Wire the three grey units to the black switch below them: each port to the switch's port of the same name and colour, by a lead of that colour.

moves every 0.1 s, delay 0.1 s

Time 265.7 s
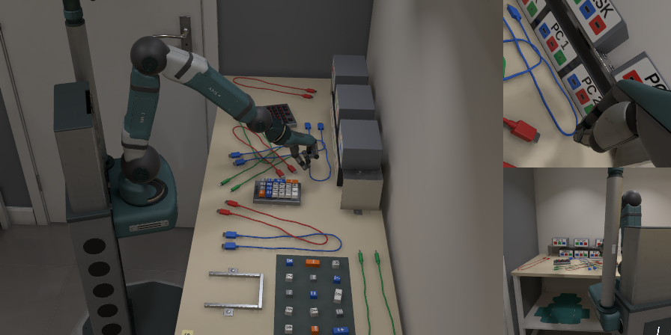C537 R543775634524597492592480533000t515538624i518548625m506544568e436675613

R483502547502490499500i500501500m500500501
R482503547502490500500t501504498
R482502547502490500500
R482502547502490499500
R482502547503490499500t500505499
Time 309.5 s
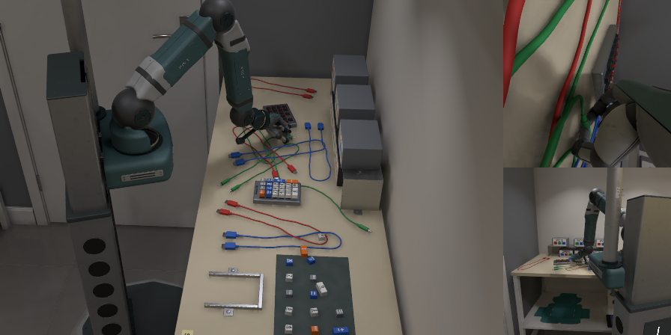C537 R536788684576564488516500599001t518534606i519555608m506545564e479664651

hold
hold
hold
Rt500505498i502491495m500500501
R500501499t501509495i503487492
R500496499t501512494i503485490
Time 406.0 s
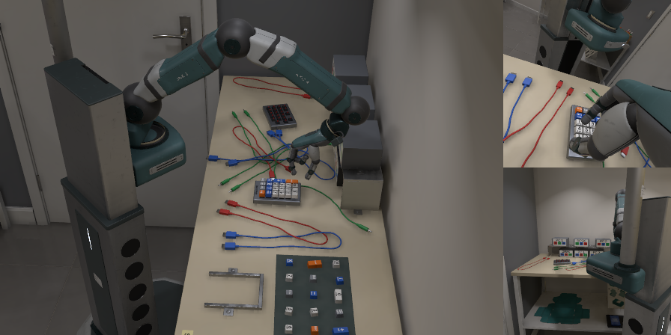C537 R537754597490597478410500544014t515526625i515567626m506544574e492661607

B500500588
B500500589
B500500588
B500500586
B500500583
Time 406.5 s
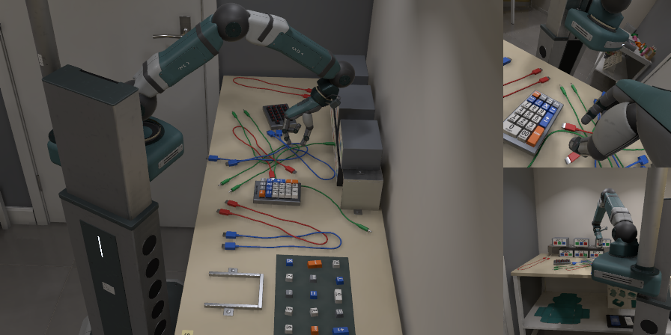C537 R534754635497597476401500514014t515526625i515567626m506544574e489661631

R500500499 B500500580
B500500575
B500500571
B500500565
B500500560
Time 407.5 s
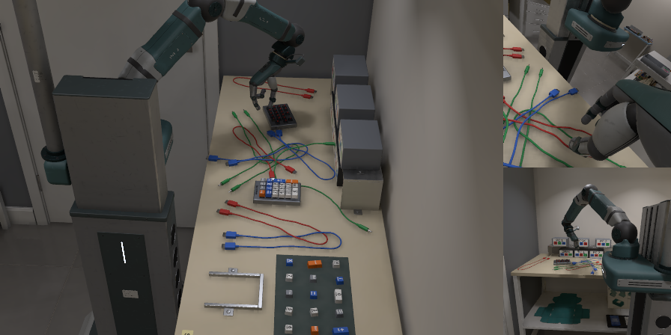C537 R511754684508597477405500469014t515526625i515567626m506544574e470661663

B500500513
R501500499
hold
hold
hold
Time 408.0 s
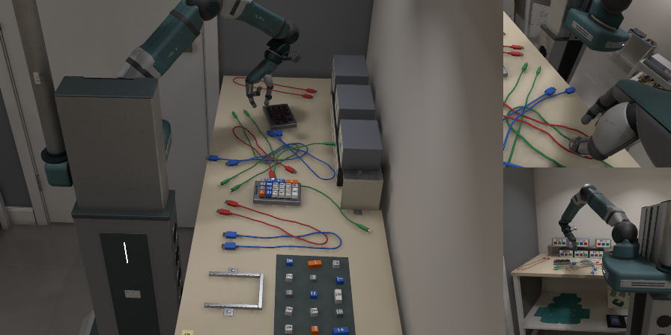C537 R510754686508597477406500467014t515526625i515567626m506544574e469661664

R505508502502498501500
R512517505505495502500
R519527507507493503500
R521532508507493503500
R517532507505495502500
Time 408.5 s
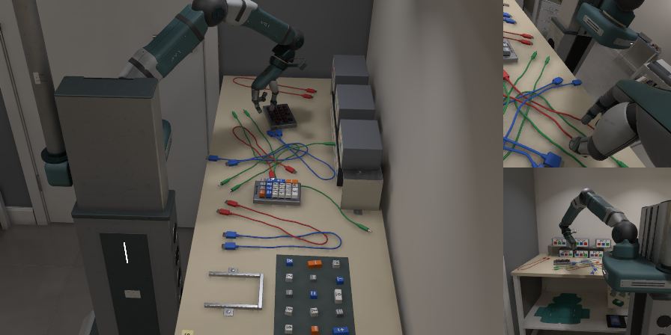C537 R516764689506599485409500459014t515526625i515567626m506544574e475669666

R511526505
R505515503
hold
hold
hold
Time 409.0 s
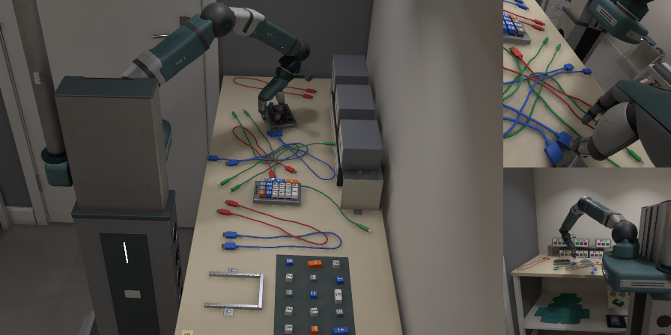C537 R519771690506599487409500458014t515526625i515567626m506544574e478675668

hold
R499500500
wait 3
Rt500502500i500498500
hold
R499504501500499500500
R497511503501498500500
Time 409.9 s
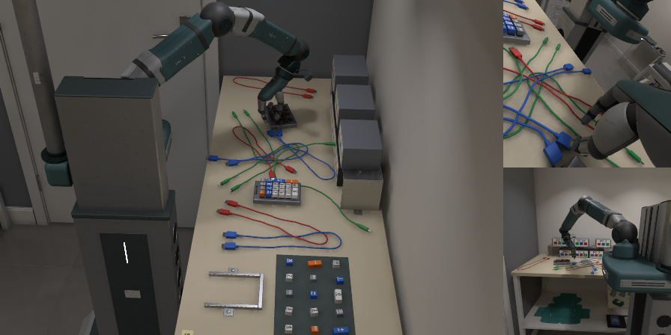C537 R519771690506599488409500458012t515528625i515566626m506544574e477675668

R495518506501497500500
R495521506501497501500
R496520505
R498517503501498500500
R499514502
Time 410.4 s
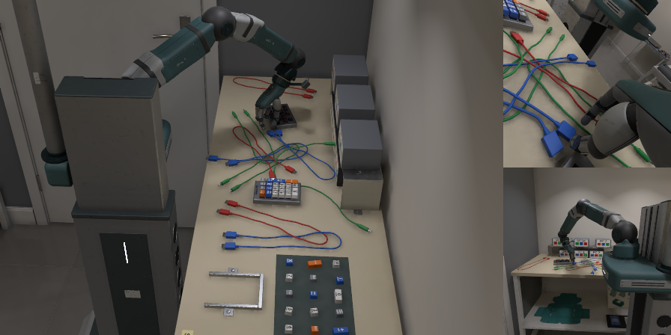C537 R517781693506599489412500453011t515528625i515565626m506544574e478680671

R500513500
R500511500
R500506501t497499500
hold
Rt496498500
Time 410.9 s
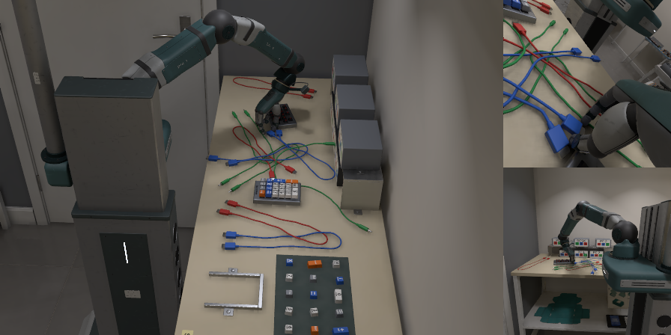C537 R517785693506599490412501453010t518530625i515565626m506544574e479682671

hold
Rt495495499i500502499
Rt495494499i500503499
hold
Rt495493500i500503500
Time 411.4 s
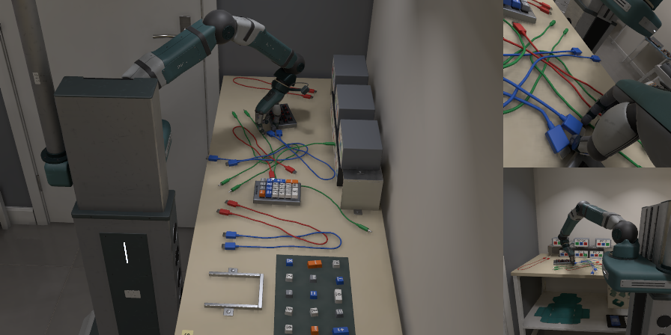C537 R517785693506599490412500453012t516528623i515566624m506544574e479682671

R500500500t495494501i499503501
R502500497500501500500t496494501
R504500494499502500500i499503501
R504501493499502500500t500499501
R503501494500502500500t503503500
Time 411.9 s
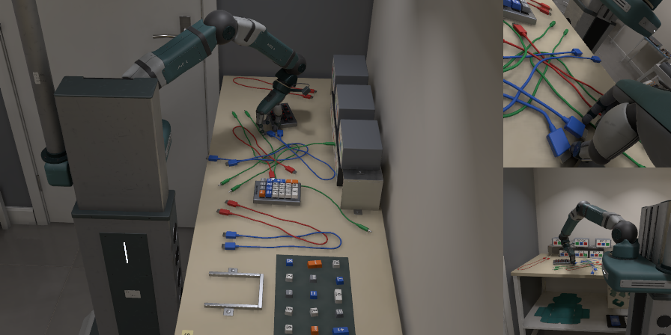C537 R518785691506599489411500455019t511522624i515569625m506544574e480682670

Rt504504500i501499500
R500501499500500500500t504512498i502489498m500500498
Rt503518496i503481495m500500497
R500501501t503518495i503482494m500500497
Rt500495501i499507501m500500502
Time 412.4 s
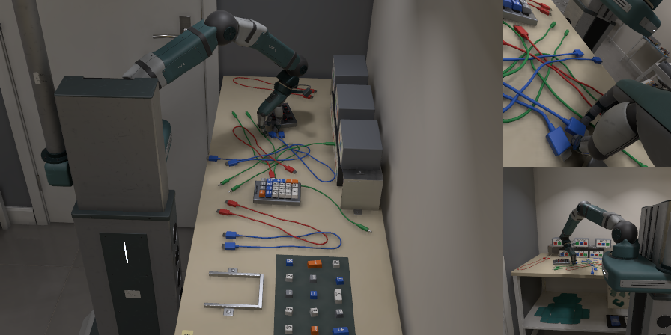C537 R518785690506599489410500456006t515531623i516561624m506544571e480682670

Rt500494502i499509502m500500502
Rt499492502i498509502m500500502
Rt500493501m500500501
Ri499504500
Rt500505500i500497500
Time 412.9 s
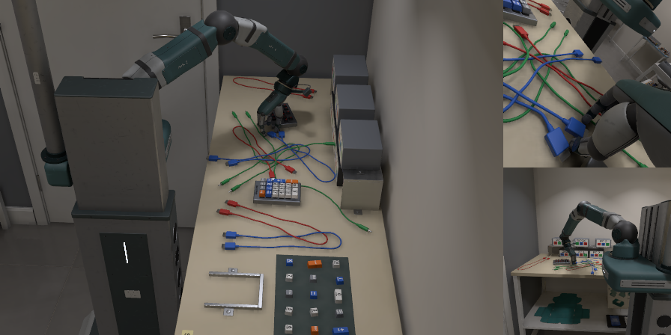C537 R518785690506599489410500456016t515525625i515568626m507544574e480682670

Ri500495500
hold
Rt500507500i500493500
Rt500506500i501493500
Rt500507499i501493499
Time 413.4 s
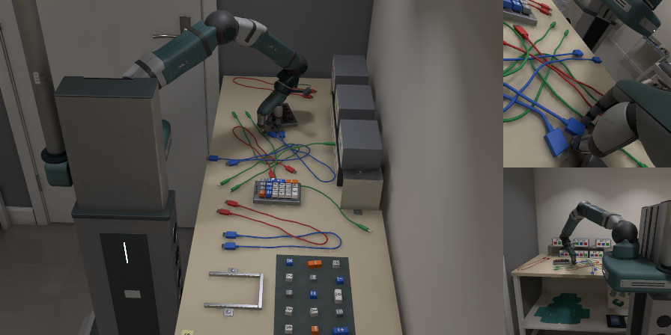C537 R518785690506599489410500456009t515530625i515564626m507544574e480682670

Rt500506498i501493498
Rt501515495i502485495m500500498
Rt502523491i504478491m500500497
Rt502525490i504476490m500500497
R500500500t502525491i504476490m500500497
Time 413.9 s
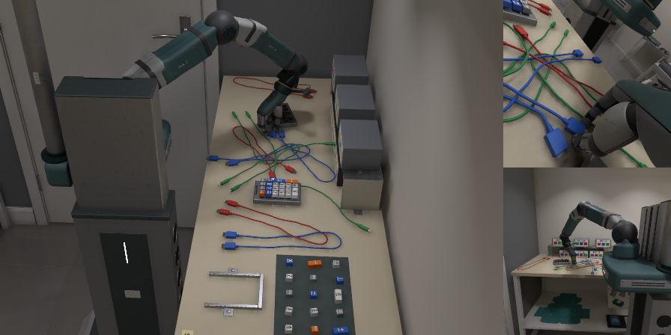C537 R518785690506599489410500456005t515532624i516561626m507544572e480682670

R501492500m500500497
R501483500499502498500m500500497
R503473499497509492500
R505469499495517486500t505524491i500475489m500500497
R507471499495522483500
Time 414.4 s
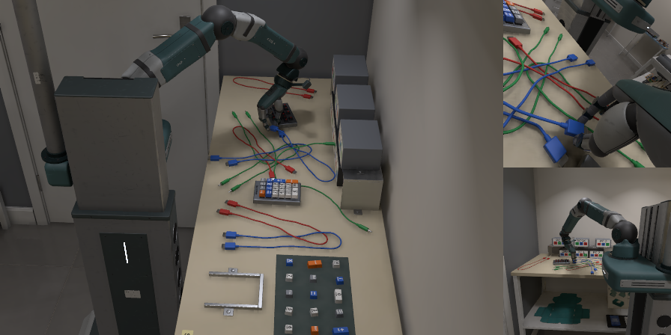C537 R519777690511598486407506463004t512533624i520561626m507544568e478678668

R508476500495525482500t507524491m500500497
R509483500496526482500
R509489500497527483500t506524491i503476490m500500497
R509494500497528484500
R510496500498528484500
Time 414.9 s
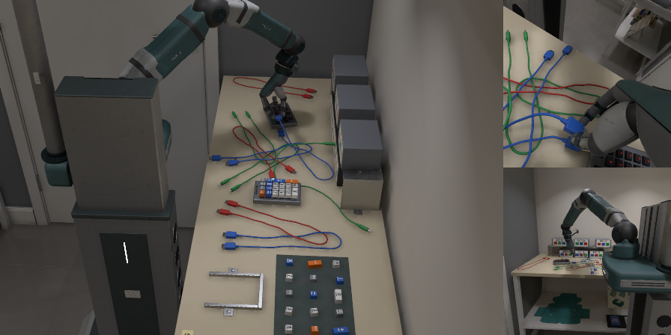C537 R525767689532589466407537510005t516532625i521561626m507544563e473665664

R510497500499529485500i499475489m500501499
R510498499500529485500
R511500499501530486500
R512500499502530487500
R511500499503530488500
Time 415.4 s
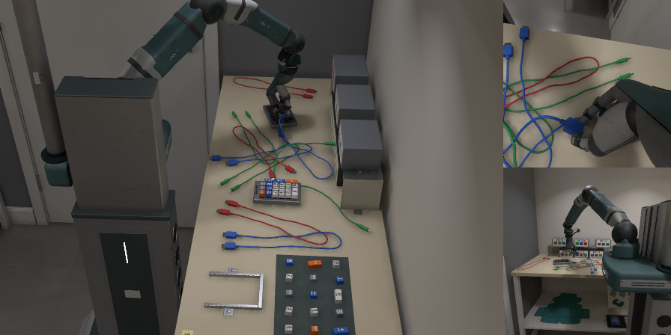C537 R531766688531581449436557552005t516532625i519561626m507545562e472662661

R511500499504530488500t506524491
R512499499505530489500
R512499498506530490500
R512500498506530490500
R511500498507530491500
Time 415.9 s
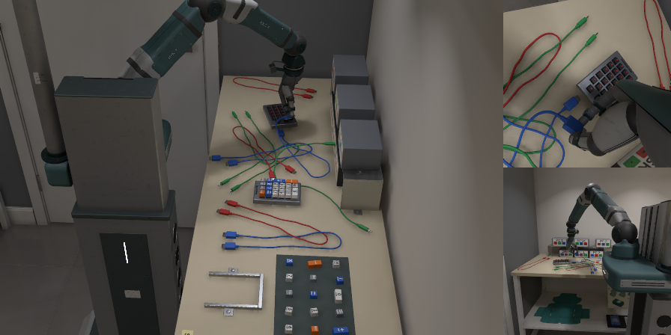C537 R536766687516581443484559579006t519532625i519561626m507545562e471659657

R512499497508530491500
R512499497509530492500
R511499497510530492500
R511500497511529493500
R511500496512529493500
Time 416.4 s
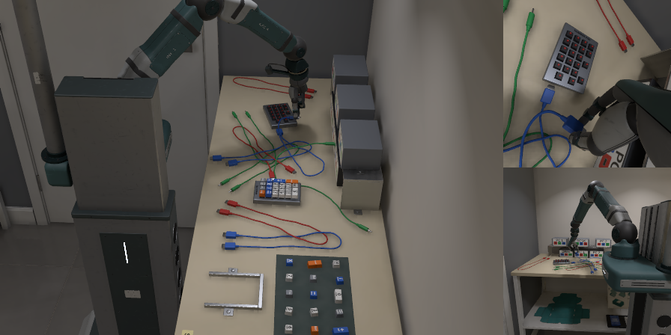C537 R541766686500588452536544582006t519532625i519561626m507545562e471655652

R511502495512529493500
R511503495513529494500
R511505495514529494500
R510508495515528494500t501525491
R510511494516528494500
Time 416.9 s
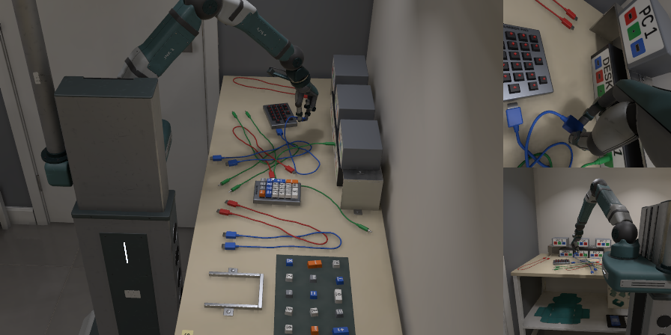C537 R547768685491597478577521560006t519532625i519561626m507545562e470653649

R509517494516526495500
R509522495516525496500
R507523495514520496500
R505519496511515497500
R503516497508510498500
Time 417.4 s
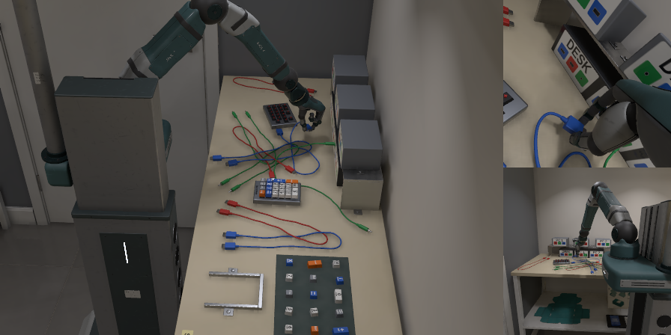C537 R551778683495600506596503528006t518532625i519561626m507545562e475657647

R503515498506507498500
R502515499503504499500
R501513499
R500508499
R500503500500500499500
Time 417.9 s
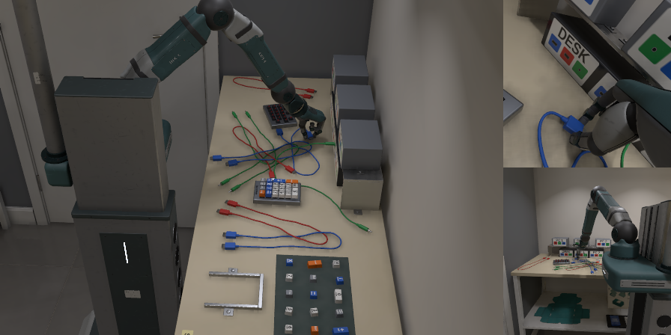C537 R552785683497599512598500522006t518532625i519561626m507545562e478661648

hold
R499501500500500500500
Rt503522492i501478491
R500501500498497499500t503518494i500481493
R500501501495492498500t502515495i498484494
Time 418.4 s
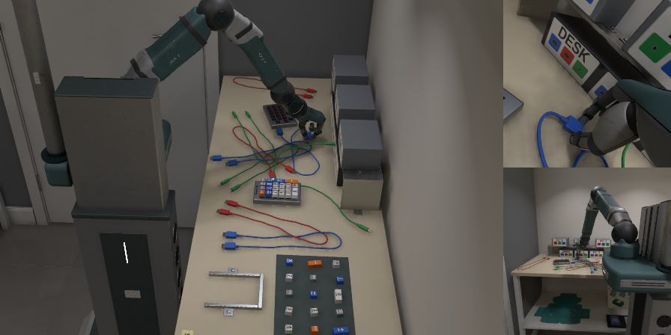C537 R552785683498599511597500523006t519532625i520561626m507545562e478661648

R499501502491487497500t501513496i497486495
R499501502488483496500t500512497i500488496
R498501502486479494500t499511497i501490497
R498502503484476492500t498510497i501491497
R497502503484474490500t497509497
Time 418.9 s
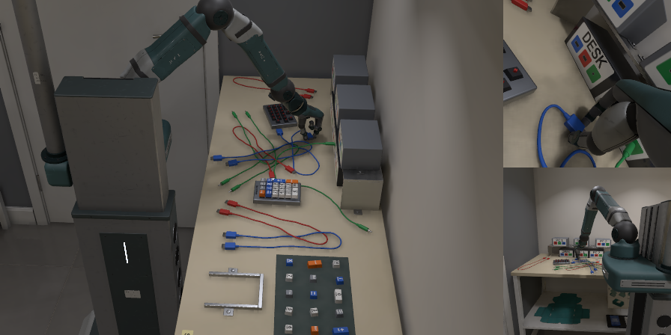C537 R552785683505600494588499548006t520532625i515562626m507545562e478661649

R496503502484474488500t496508498
R496504501485475486500t496506498
R496504501485476484500m500500501
R496505501486476482500
R496505501486478480500t499506499
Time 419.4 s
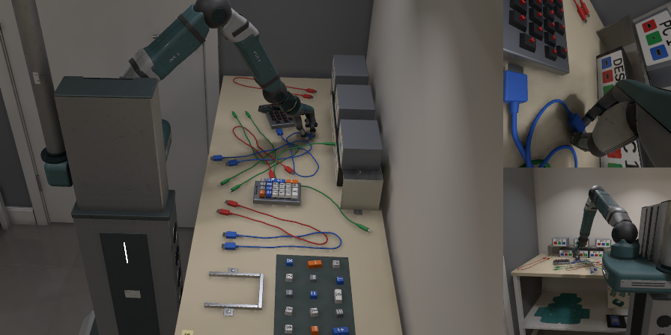C537 R551785684534591476559499581006t517532624i515562626m507545563e476661651

R496505500488481480500i501491498
R496505500491485481500m500500501
R497504500493489484500t501508498
R498503500495492488500
R499502501497496493500
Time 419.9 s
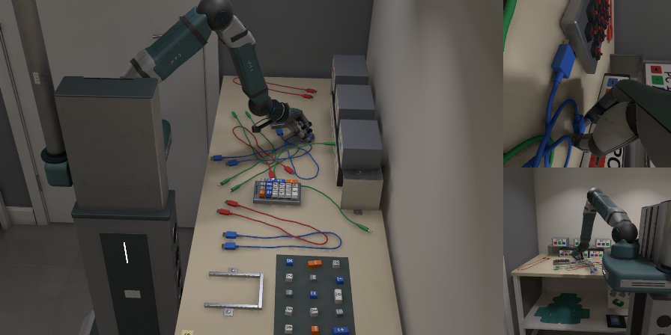C537 R551785683568569475534500594006t515532625i515562626m507545564e478664654

R498502501499498497500
R499501501
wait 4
R500500501t503513497i503485495m500500501
R500495501t503520493i504477491
R500488501t504524491i505474489
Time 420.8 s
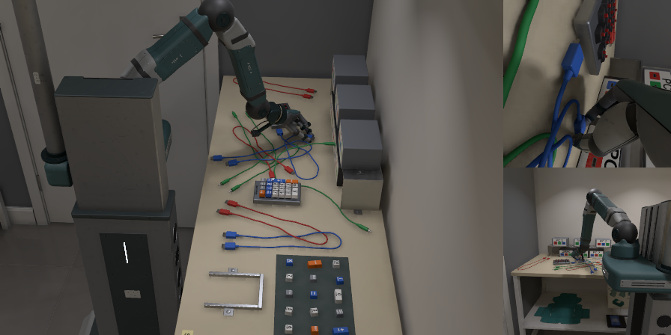C537 R551785684570567476533500594006t515532625i515562626m507545564e478665654

R500481501t503521492i504478491m500500499
R500478500t501514496i503485495
R500479499t500513496m500501498
R500483499
R500491500
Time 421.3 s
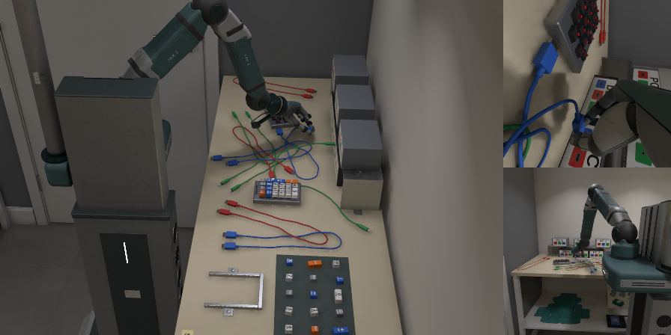C537 R550777684570567476533500594006t517532625i516561626m507545563e474658652

R500497500
hold
hold
hold
hold
R500509500
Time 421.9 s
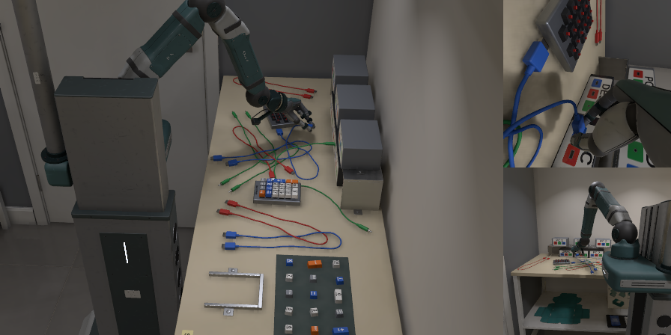C537 R550774684570567476533500594007t516532625i516561626m507546563e472657652

R500517500
R500521500
R500518500
R500516500
R500513500
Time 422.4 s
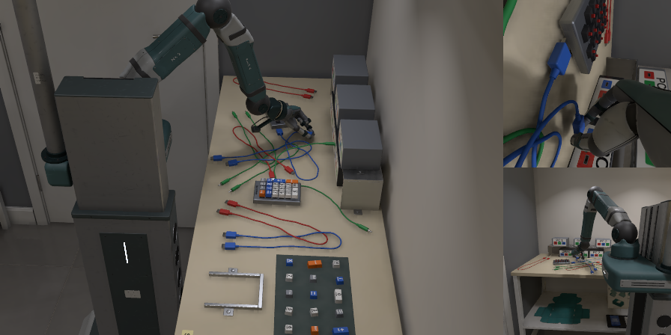C537 R551783684570567476533500594007t516532625i516561626m507546563e477663654

hold
R499502500
Rt501512497i501487496
hold
hold
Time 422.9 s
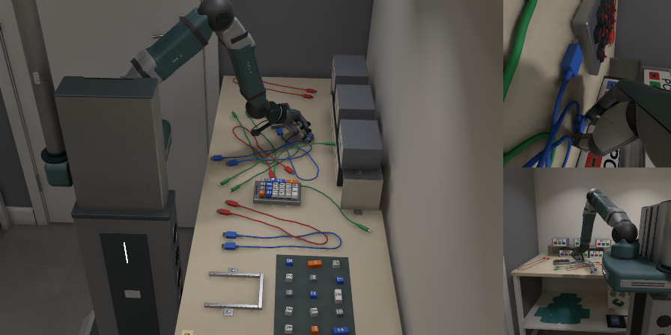C537 R550785684570567476533500594007t516532625i516561626m507546562e478665654

hold
R500500501
hold
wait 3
Rt501509497i502491497
Rt500503499i500497499
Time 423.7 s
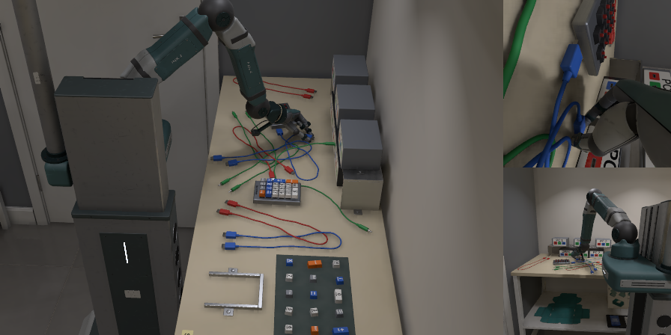C537 R550785684570567476533500594007t516531625i515561626m507545562e478665654

Rt500499500i500501500
Rt500497500i499503500
Rt500495500i500505500
Rt500495500i500506500m500499505
Rt500497500i500503500m500498507
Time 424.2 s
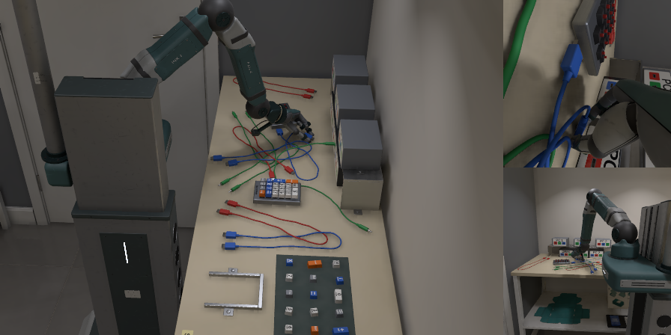C537 R550785684570567476533500594012t516528625i515564626m507545562e478665654

Rt500499500m499500506
Rt500501500m499500503
Rm500500502
Rm500500502
Rm500500502
Rm500500502
R496499501m500500502
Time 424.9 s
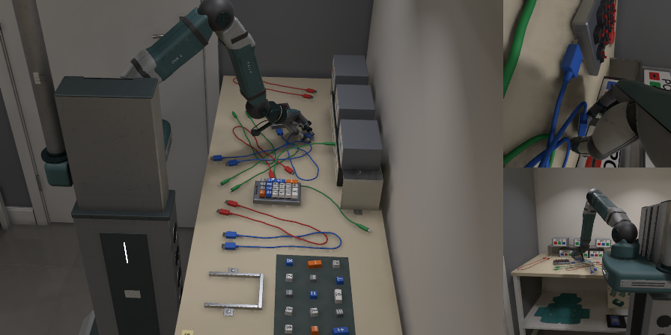C537 R550785684570567476533500594015t516526625i515568626m506544571e478665654

R493499502500499500500m500500502
Rm500500502
hold
hold
Rm500500501
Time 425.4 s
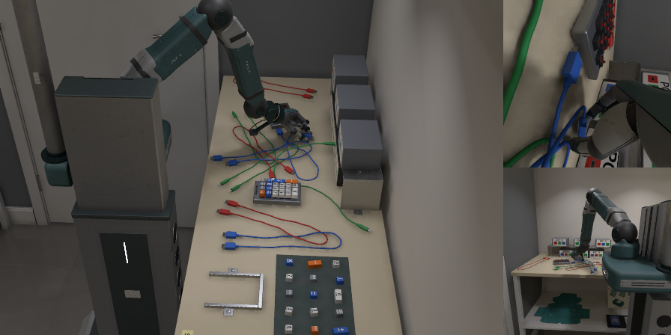C537 R549785684571567476532500595014t516526625i515568626m506544573e477664655

R499500500
R499500500499500502500
R500499501498500506500
R502498501497501510500
R502497502495502515500
R503496502493503519500
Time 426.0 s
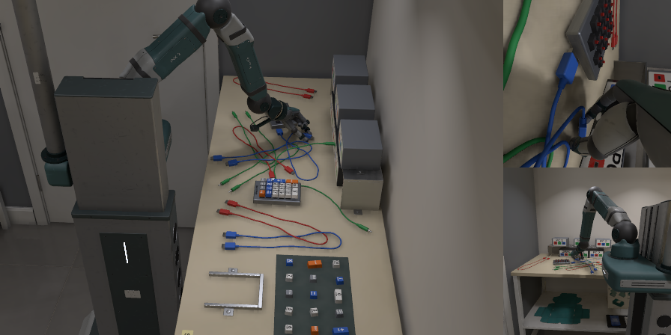C537 R549785685561574472533508594014t516526625i515568626m506544574e476661654

R503496503492503522500
R503497503492503523500
R502498503492503521500
R501499502493503518500
R500500501495502513500
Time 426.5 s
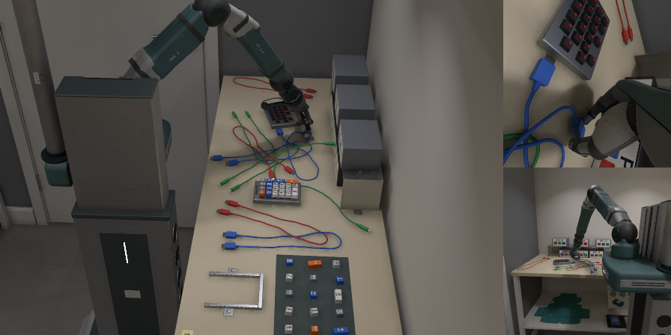C537 R549783686530586459530532590014t516526625i515567626m507544574e476661654

R500500501497502508500
R500501500498501504500
hold
hold
Rt500506500i501494500
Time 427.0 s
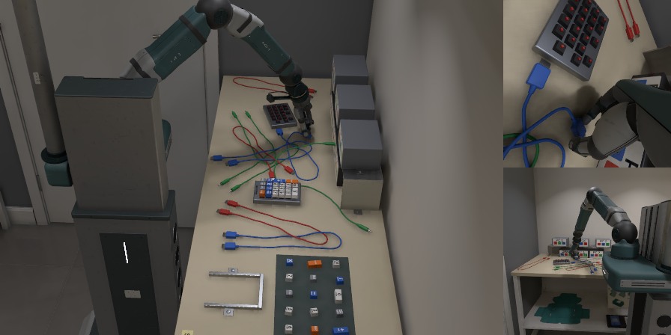C537 R549783686522587456529537588014t516526625i515567626m507544574e477663654

hold
Rt499506500i500494500
Rt500502499i500498499
Rt500508498i501493498m500500499
R500500500t501514496i502487496m500500497
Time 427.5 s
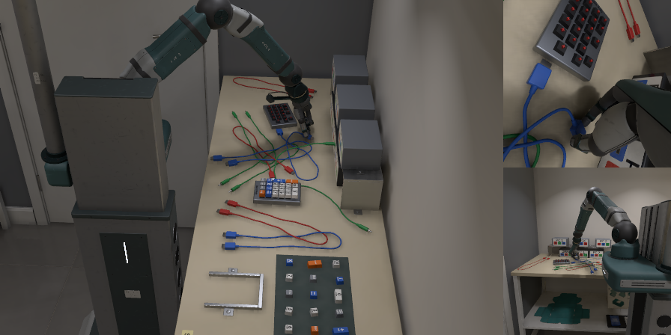C537 R549783686522587456529537588007t515531625i515562625m506544574e477663654

R500500500t502517495i503484495
R500501500t501514496i502487496m500500497
Rt500509497i501492497m500500497
R500502500t500507498i500494498m500500497
Rt501508498i501493498m500500497
